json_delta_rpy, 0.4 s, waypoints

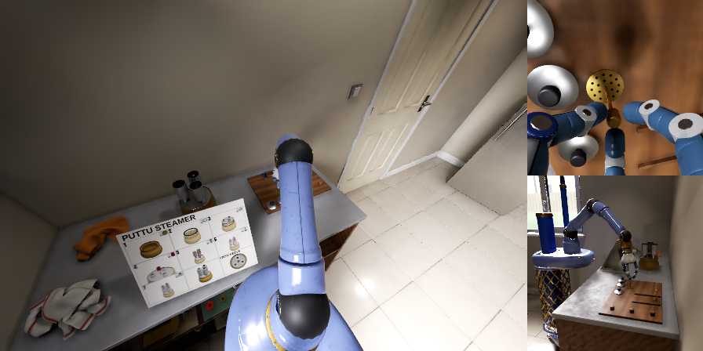R 599 -254 88, 16 -7 -98, 79 -58 18, 18, tips 0 -17 147, 14 8 147, -15 8 147. Base. Camera 15 116 785, 66 -31 -68, -42 -91 0

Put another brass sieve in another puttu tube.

{"arm": {"position": {"x": 0.4, "y": -0.1, "z": 1.1}, "rotation": {"roll": 0.0, "pitch": 0.1, "yaw": 1.3}, "grip": 0.00, "thumb": {"thumb_x": 0.0, "thumb_y": 3.0, "thumb_z": -0.6}, "index": {"index_x": -3.0, "index_y": -1.8, "index_z": -0.2}, "middle": {"middle_x": 6.7, "middle_y": -4.1, "middle_z": 0.0}}, "base": {"forward": 0.2, "left": 0.4, "turn_left": 0.0}}
